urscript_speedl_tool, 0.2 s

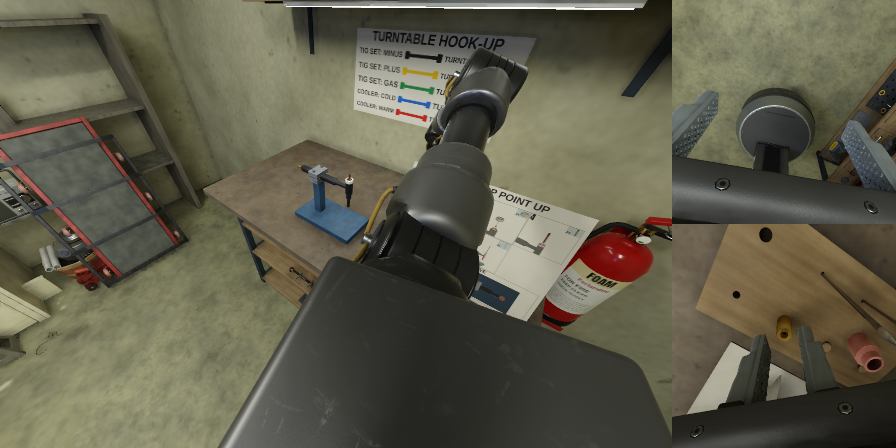R 332 522 702, 0 100 0, 99 0 15, 26. L -562 340 74, 0 100 0, 41 0 91, 110. Base. Head -66 43. Camera 1444, 0 68 73, 100 0 0

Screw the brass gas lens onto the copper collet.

speedl(in_tool([0.003, -0.002, 0.070, 0.00, 0.00, 0.00]), a=5) # right
rq_move(195) # right
speedl(in_tool([0.000, 0.000, 0.000, 0.00, 0.00, 0.00]), a=5) # left
rq_move(0) # left
set_base([0.000, 0.000, 0.00])
set_head([0.00, 0.00])
